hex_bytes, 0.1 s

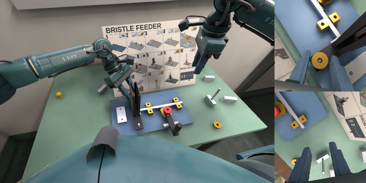R 216 276 348, 0 100 0, 14 0 99, 32. L -24 395 321, 49 82 -30, -54 1 -84, 35. Base. Head -12 50. Camera 1257, 0 77 64, 100 0 0

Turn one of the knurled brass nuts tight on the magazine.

800800800800800800B4D7FF8057FF8D97FD6CCAE1800800800800800
